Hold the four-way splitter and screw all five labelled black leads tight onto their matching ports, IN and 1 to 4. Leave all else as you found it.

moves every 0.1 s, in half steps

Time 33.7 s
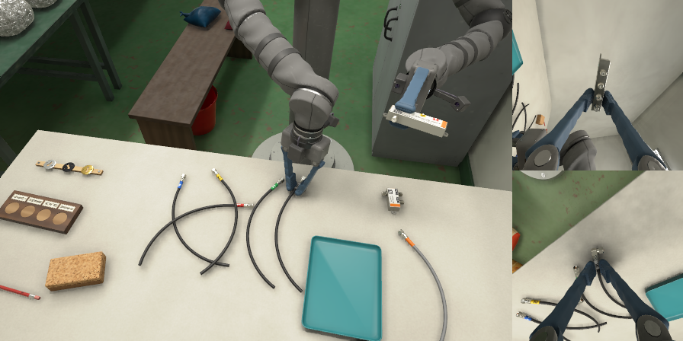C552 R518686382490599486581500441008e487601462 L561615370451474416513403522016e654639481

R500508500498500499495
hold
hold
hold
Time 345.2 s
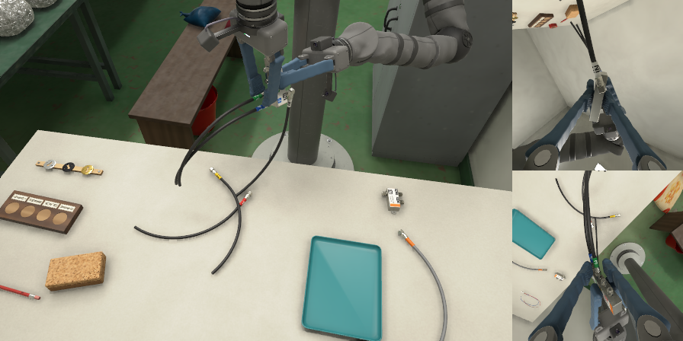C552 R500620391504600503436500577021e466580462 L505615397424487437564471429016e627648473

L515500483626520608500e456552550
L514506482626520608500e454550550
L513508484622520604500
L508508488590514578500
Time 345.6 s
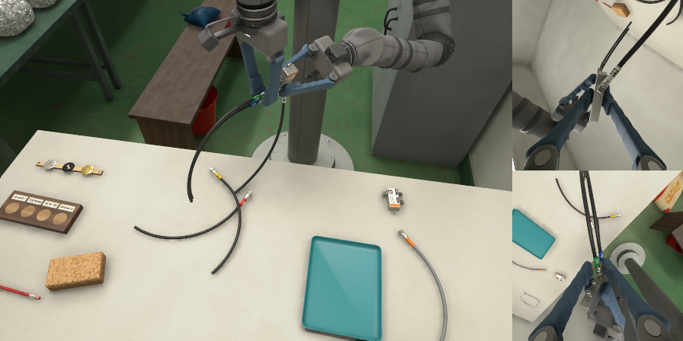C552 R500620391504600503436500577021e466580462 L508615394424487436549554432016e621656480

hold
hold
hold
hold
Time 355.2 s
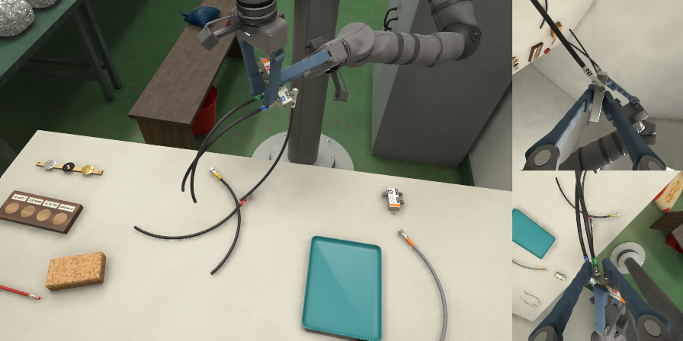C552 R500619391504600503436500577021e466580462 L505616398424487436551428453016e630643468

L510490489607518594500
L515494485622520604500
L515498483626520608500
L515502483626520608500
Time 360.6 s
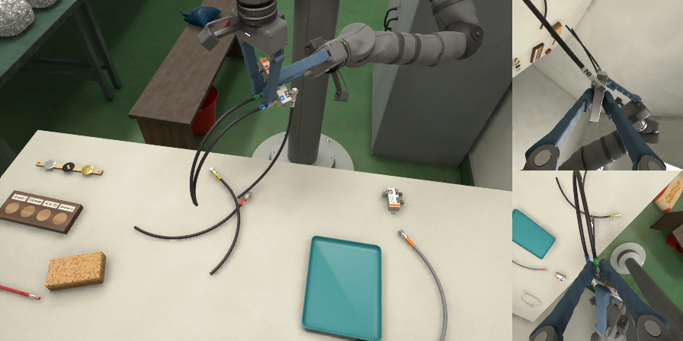C552 R500619391504600503436501577010e466580462 L504616399423487437548423457016e631641467

hold
hold
hold
hold
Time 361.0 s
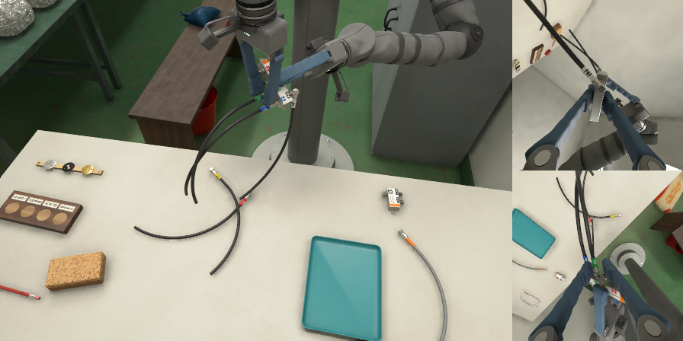C552 R500619391504600503435501576021e466581462 L505616398424488437548423457016e631641467

hold
R501502498 L500494500523504521500
R501502498502500501500 L505490496559510551500
L508490493594516580500
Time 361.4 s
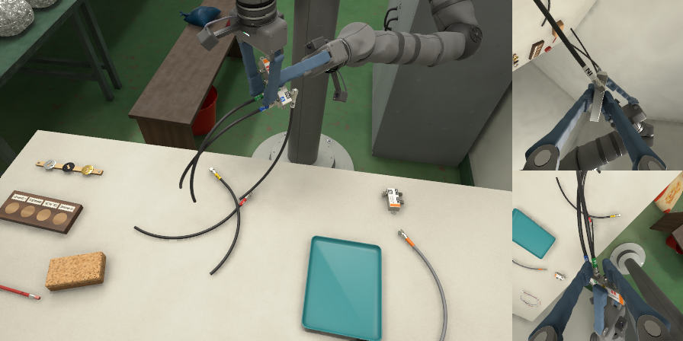C552 R500619391504600503435501576021e466580462 L505615398424488436553432450016e630643468

L513492489614520597500
L515496483624520605500
L515498483626520608500
L514504482628518609500
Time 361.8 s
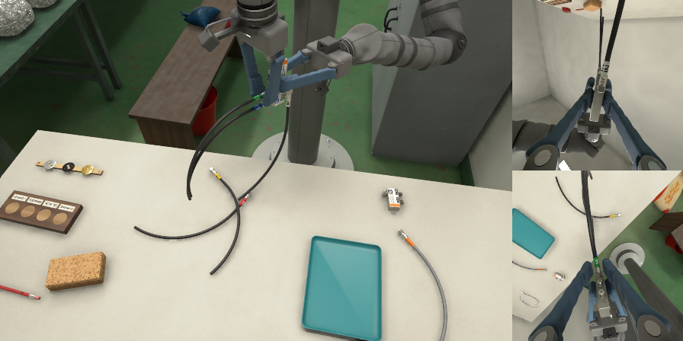C552 R500620391504600503435500576021e467580462 L506614396423488437563505423016e625651475

L513508484626518608500
L509508487604516590500
L506506492567510557500
hold
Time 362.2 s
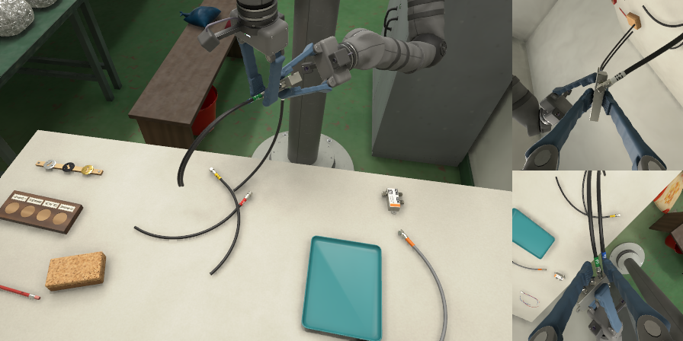C552 R500620391504600503435500576021e467580462 L508616394424487436537573442016e617658483

L501500498512502511500
hold
hold
hold
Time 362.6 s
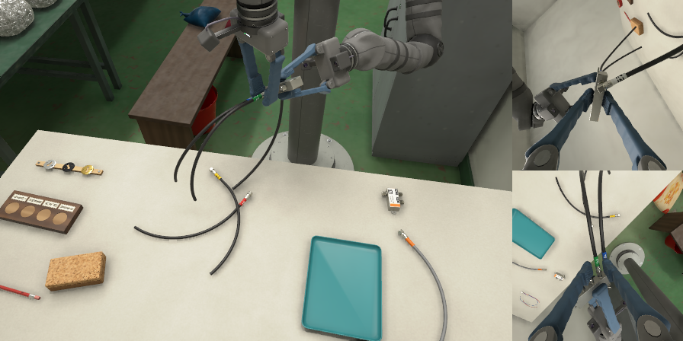C552 R500619391504600503435500576021e467580462 L508616394424488436533577446016e616659483

hold
R501502498500500500486
hold
hold
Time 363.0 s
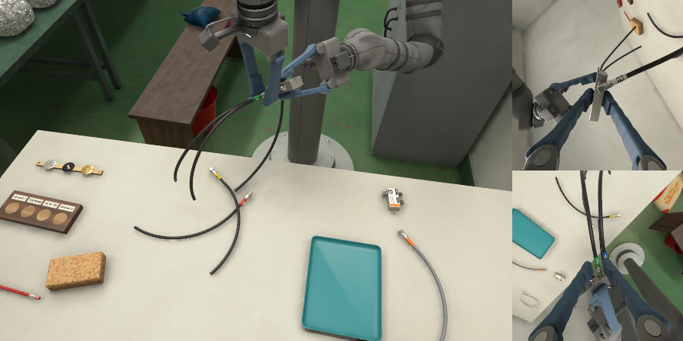C552 R500619391504600504435500576019e467580462 L508616394424488436533577446016e617659483

hold
L498498504
hold
R500500500500502500497
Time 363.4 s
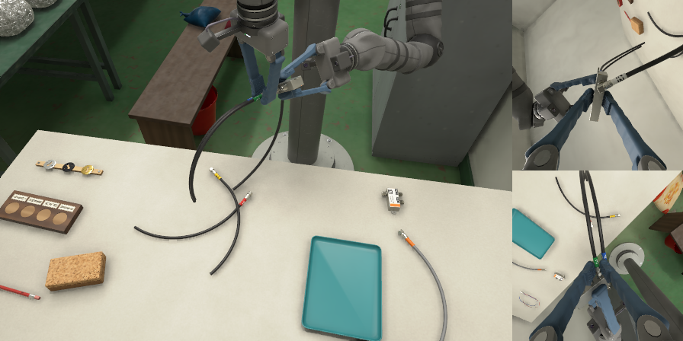C552 R500620391504600504435500576010e467580462 L508616393425488436533577446016e616659483

R500500500500502500497 L496496507473496479500e519486485
R502500501500500500497 L493492510436490449500e536472469
L490490515403484418500e549460458
L487492516382482401500e553450451
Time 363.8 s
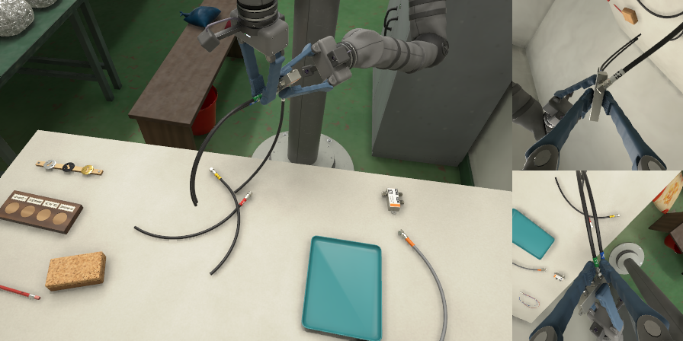C552 R500620391503600504435499576010e467580462 L508615394425487435549555432016e620656480

L486496518374482395500e552446448
L486500518372482391500e549442449
L487504516372482391500
L486508513374480392500
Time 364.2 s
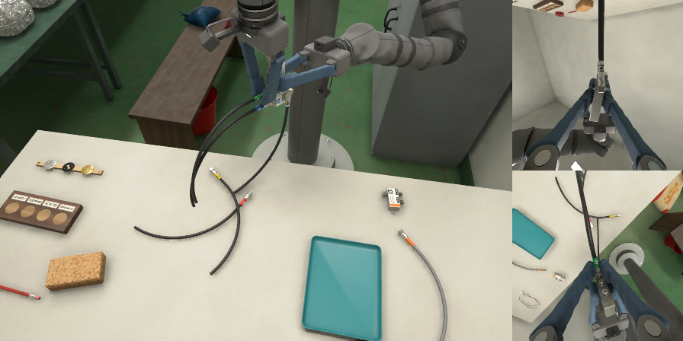C552 R501620391503600504435499576010e467580462 L506615397424487436565472429016e627649473

R500500500 L491508509399484416500
R500500500500500500497 L495506504435490446500
R500500500500500500497 L497502501468496475500
hold
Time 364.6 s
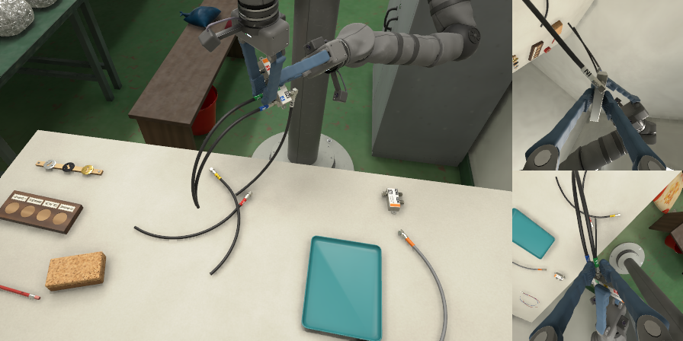C552 R501620391504600504435500576010e467580462 L504616398424487436549425456016e630643468

R497500501500500500497
R499502502500500500497
R499502502500500500497
R500502500500500500497
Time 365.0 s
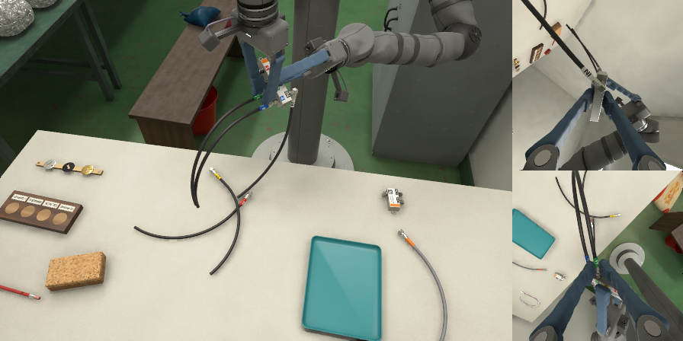C552 R501619391504600503436500577010e467580462 L504616398424487437548423458016e631642468

R500502500500500500497
R500502500500500500497 L501498498
R500502500500500500497
R499500502500500500497
R499500502500500500497
R499500502500500500497
hold
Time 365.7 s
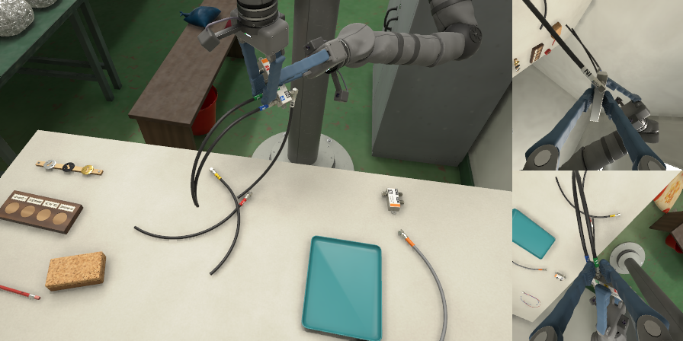C552 R501619391504600503436500577010e467580462 L504616398424487437548423457016e631642468

R500502500
R500502500500500500511
hold
hold
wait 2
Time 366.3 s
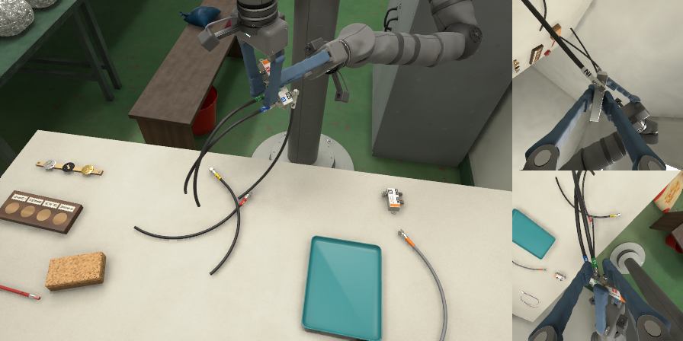C552 R500619391504600503436500577021e467580462 L505616398424488436548423458016e631642468

hold
L498496504
hold
L499496502507502508500
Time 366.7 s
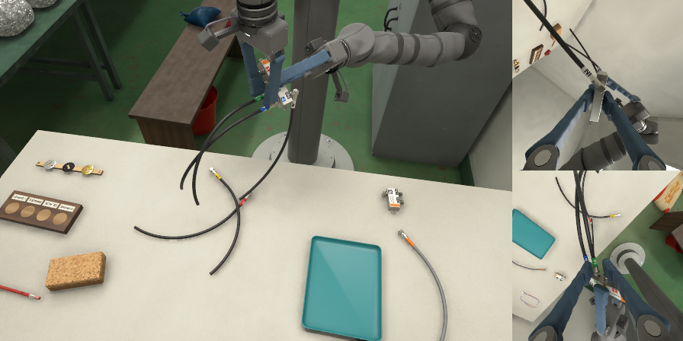C552 R500619391504600503436500577021e466580462 L504616398424488436548423457016e631642468

L503492499540508536500
R500502500 L506488497576514566500
L509490491604518590500
L515494485620520603500
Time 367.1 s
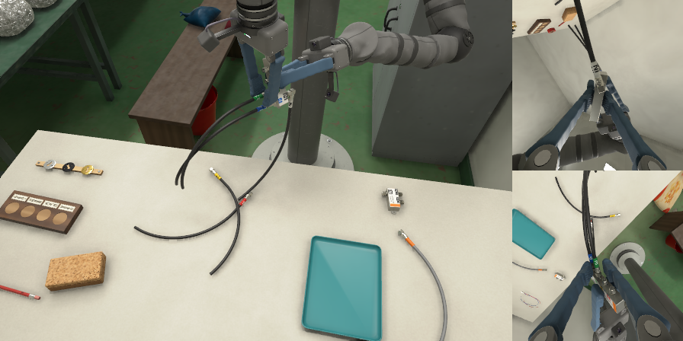C552 R500620391504600503436500577021e467580462 L505615397424487437563463432016e628646471

L515498483625520607500e461552545
L515502483626520608500e458550546
L514506482626520608500e453548548
L510508485619520602500e448546548
